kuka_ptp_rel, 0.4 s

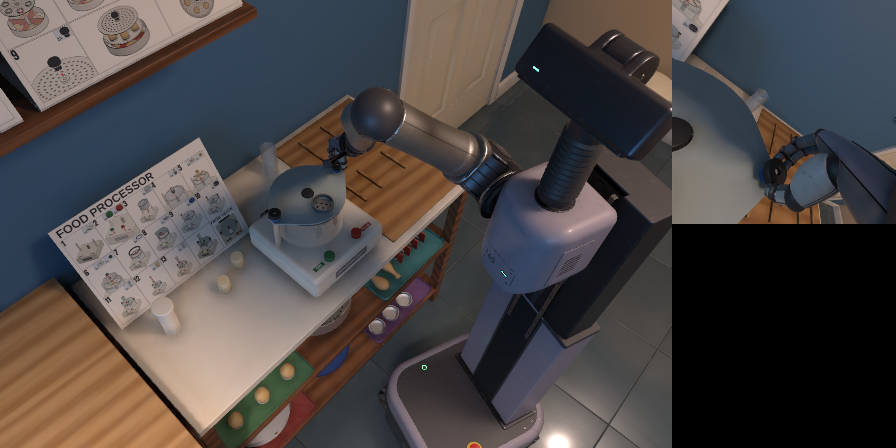R joints 131 9 -58 132 -26 17 78, 224 -494 215, 0 0 -100, -4 -100 0, 21, tips 8 22 104, 20 56 105, 5 55 104, -8 36 47. Torso joints 839. Base. Camera 663 388 1257, -27 -54 -80, -90 44 0

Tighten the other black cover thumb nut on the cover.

PTP_REL {A1 0.18, A2 -0.18, A3 0.12, A4 0.38, A5 0.90, A6 -0.38, A7 -0.06}
GRIP(6.0)
SET_thumb({thumb_x 2.2, thumb_y -0.1, thumb_z -0.3})
